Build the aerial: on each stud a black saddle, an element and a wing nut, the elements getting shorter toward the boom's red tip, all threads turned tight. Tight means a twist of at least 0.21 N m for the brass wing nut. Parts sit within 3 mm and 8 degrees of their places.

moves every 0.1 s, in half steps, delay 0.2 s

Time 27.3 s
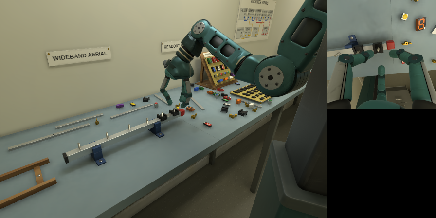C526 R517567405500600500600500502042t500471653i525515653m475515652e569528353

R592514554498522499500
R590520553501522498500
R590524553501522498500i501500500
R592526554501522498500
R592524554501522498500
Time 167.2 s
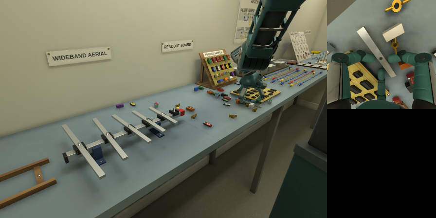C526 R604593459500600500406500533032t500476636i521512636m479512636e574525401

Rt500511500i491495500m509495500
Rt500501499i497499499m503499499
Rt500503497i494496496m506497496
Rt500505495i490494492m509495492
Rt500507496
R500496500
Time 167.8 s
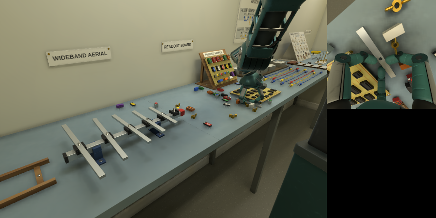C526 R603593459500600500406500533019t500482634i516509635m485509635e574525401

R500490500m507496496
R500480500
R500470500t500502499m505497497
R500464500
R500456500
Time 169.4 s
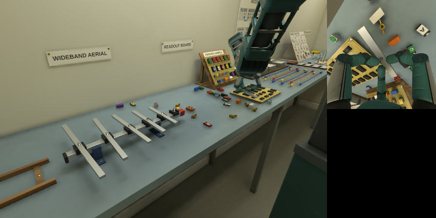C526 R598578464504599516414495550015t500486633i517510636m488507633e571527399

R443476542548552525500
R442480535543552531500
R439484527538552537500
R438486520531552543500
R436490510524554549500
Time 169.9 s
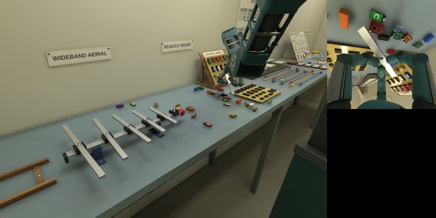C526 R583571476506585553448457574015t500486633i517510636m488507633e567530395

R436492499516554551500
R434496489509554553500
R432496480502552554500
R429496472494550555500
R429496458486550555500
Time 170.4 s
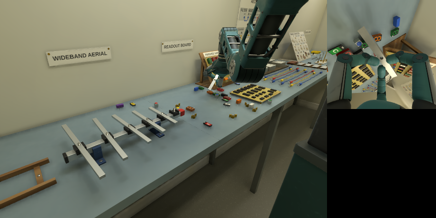C526 R566569479503575567510434574015t500486633i517510636m488507633e565533390

R427496448479548554500
R426496435472546551500
R427496424467544548500
R431494415463542542500
R436494411462542535500
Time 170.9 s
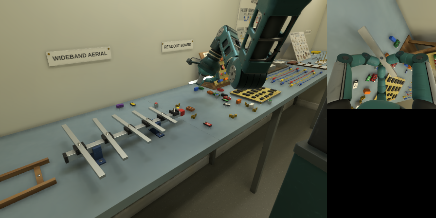C526 R547567467494582556567462563015t500486633i517510636m488507633e563536384

R439494408462540529500
R442496402463540523500
R447498400466542517500
R450500399466544511500
R452504399469546505500
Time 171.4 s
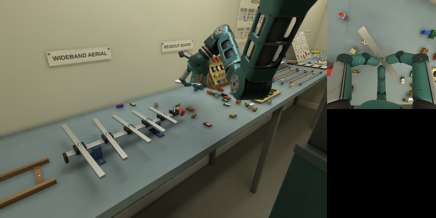C526 R530566443484594532593503538015t500486633i517510636m488507633e562540372

R452506399472548503500
R455510398474552499500
R459514399474552495500
R466520416477546492500
R475524435484538492500
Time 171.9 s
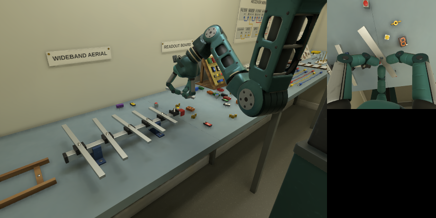C526 R517568416489599512599512494015t500486633i517510636m488507633e563543353

R485526460489526495500
R493522481495514497500
R498514495
R501506498
hold
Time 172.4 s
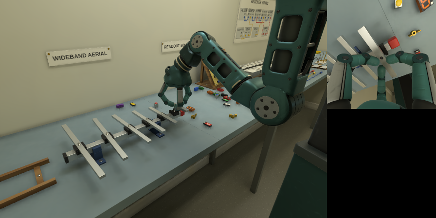C526 R512573401497600501593503464015t500486633i517510636m488507633e567543346

hold
hold
R497502501498498499500
R497506501
R500510500
R501508498
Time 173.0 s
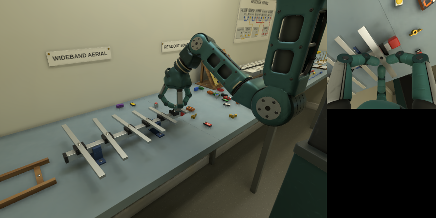C526 R512574401497600501593503464015t500486633i517510636m488507633e567543346

R501506498
hold
hold
hold
R500502500494500495500
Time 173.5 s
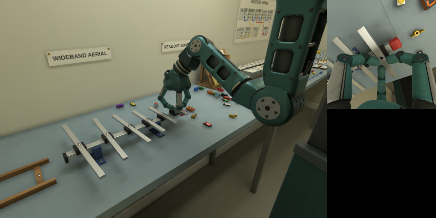C526 R512576401497600500593503465015t500486633i517510636m488507633e567543346

R500504500487500490500
R498506499489498490500
R499506497
R501504498500502500500
R502502501500506500500
R502502501500504500500
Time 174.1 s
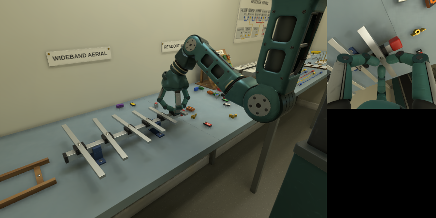C526 R512577401503600494594495466015t500486632i518510636m488507633e564543350

R501502498500498500500
Rt500499501i492495495m502499499
Rt500494503i498499499m496502502
Rt500491504i502501501m492505504
Rt500492503i503502501m492505503
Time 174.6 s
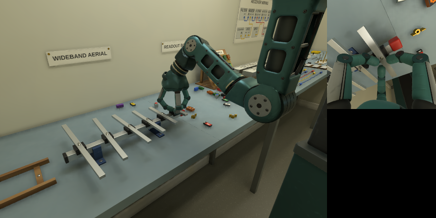C526 R512577401503600494593495464015t500486633i518510636m488507633e564543350

Rt500495502m493504503
Rt500496502i503502502m497502501
R499504502m499500500
Rt500497502i503502502
Rt500497502
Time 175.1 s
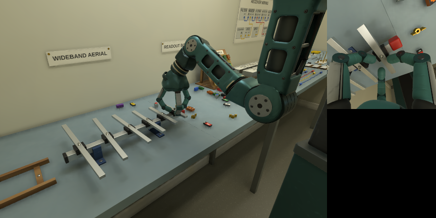C526 R512577401502600494593496465029t500478635i519511636m479512637e565543350

Rt500497502
hold
Rt500497503i503502502
R499504502
R499502502t500497503
R499490502
R497478503t500495503i504502502m499500500
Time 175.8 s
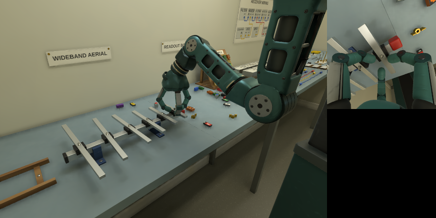C526 R512577401502600494593496465030t500477636i520512636m479512637e565543350

R479468502500496500500t500498500i501501500
R457468502500492500500t500501498i499500499
R430480503499486502500
R409492502501480503500
R397498503505478504500
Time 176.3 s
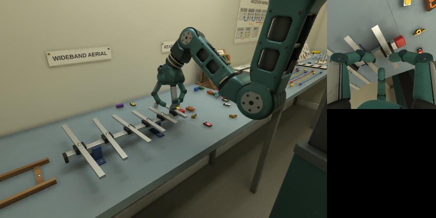C526 R506571401503600494595496468034t500474637i523513637m479512637e561543354

R395500502507478503500
R397502503507478503500
R397502503506478505500
R397504503505478504500
R397504503501478503500
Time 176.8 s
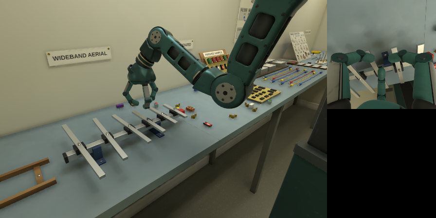C526 R480571402502600499599498487034t500475637i522513637m479512637e546540364

R399504504499478502500
R399506504499478502500
R399514504501478503500
R406522503501480503500
R421534503501482503500
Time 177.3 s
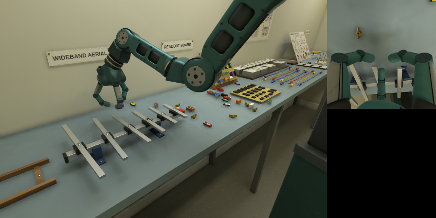C526 R455572403501600500600499505034t500475637i522513637m479512637e527532372

R439540503499486502500
R462534502499492502500
R479522502501496503500
R493512501
hold
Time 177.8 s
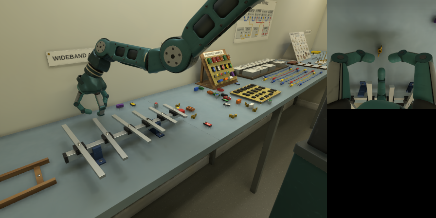C526 R436581404501600500598499520034t500475637i522513637m479512637e512520377

R500500500500500500500
hold
hold
R499516502500502500500
R500530504
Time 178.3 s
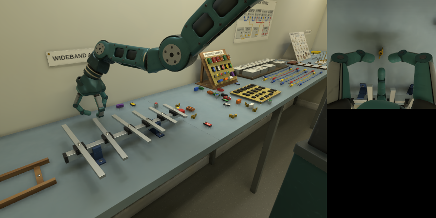C526 R435582404500600500598500520034t500475637i522513637m479512637e511519377

R501538503500502500500
R500536500
R500532500
R500522500
R500514500
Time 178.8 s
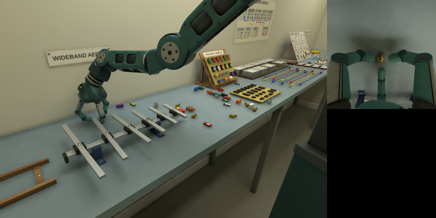C526 R435590404500600500598500519034t500475637i522513637m479512637e510518378

R500508500
hold
hold
Rt500503500i497498500m503499500
Rt500505500i495497500m504497500
Rt500505500
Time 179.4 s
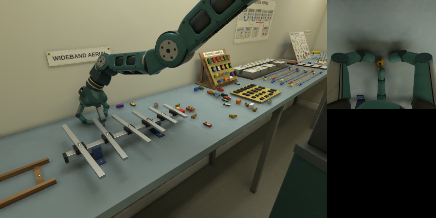C526 R435592404500600500598500519034t500475637i522513637m479512637e509517378

Rt500504500i495497500m505497500
Rt500503500i495497500m505497500
Rt500503500i495497500m505497500
Rt500504500i495497500m505497500
Rt500504500i495497500m505497500
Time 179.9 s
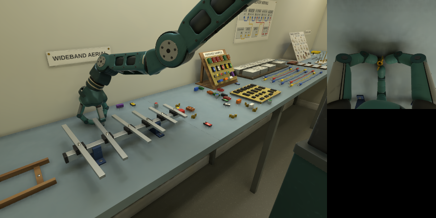C526 R435592404500600500598500519018t500481637i515508637m486508637e509517378

Rt500505500i495497500m505497500
Rt500499499i499499499m503498499
Rt500502498i497498497m503498497
Rt500504496i495497495m505497495
Rt500507496i493496495m507496494
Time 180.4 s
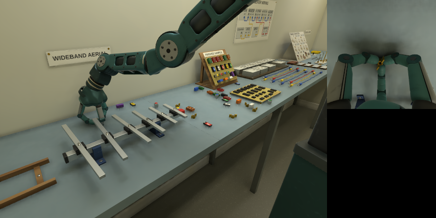C526 R435592404500600500598500519010t500484637i510506637m490506638e509517378

R500492500m506496495
R500484500t500505497
R500476500i495497496
R500468500
R500458500
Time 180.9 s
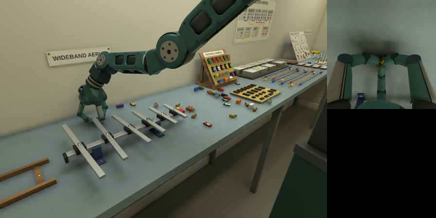C526 R435591404500600500598500519008t500485636i509505636m490506636e510517378

R500456500
R501472498
R503490499
hold
hold
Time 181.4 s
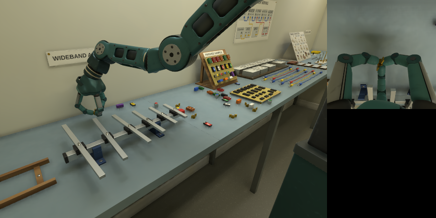C526 R435582404500600500598500519008t500485636i509505636m490506636e511519377

R501488489500494500500
R503474475500486500500
R506460454500474500500
R510454436500464500500
R514462412500450500500
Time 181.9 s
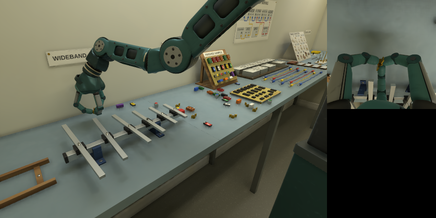C526 R436578401500600500597500525008t500485636i509505636m490506636e512520376

R518478394498440499500
R520490386496434498500t500505497i495496497m505495496
R520492386496432498500i495496497m505495496
R520494386496432500500i495496497m505495496
R518496389494436499500i495496496m505495496
